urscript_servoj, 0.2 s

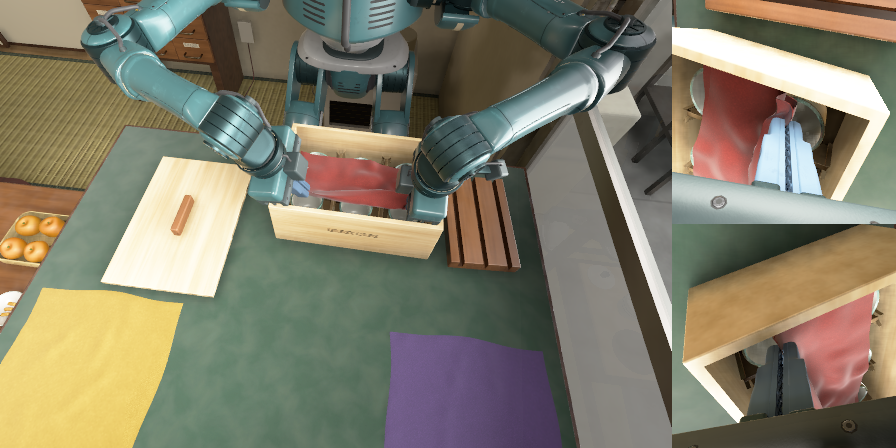R joints 85 25 -79 83 -72 91 -27, 458 -39 836, -28 31 -91, -95 3 30, 2. L joints 97 34 -96 85 -69 98 -39, 460 155 836, -30 -4 -95, 95 -2 -30, 2. Torso joints 236. Base. Camera 828 56 1342, -52 -5 -85, -12 99 2
servoj([1.4770, 0.4393, -1.3874, 1.4507, -1.2575, 1.5821, -0.4639]) # right
rq_move(251) # right
servoj([1.6845, 0.5870, -1.6679, 1.4798, -1.2076, 1.7036, -0.6852]) # left
rq_move(251) # left
set_torso([0.236])
set_base([0.000, 0.000, 0.0000])

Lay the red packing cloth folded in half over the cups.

servoj([1.4677, 0.4319, -1.3934, 1.4308, -1.2662, 1.5763, -0.4814]) # right
rq_move(255) # right
servoj([1.6898, 0.5756, -1.6992, 1.4591, -1.2030, 1.6815, -0.7052]) # left
rq_move(255) # left
set_base([0.000, 0.000, 0.0001])
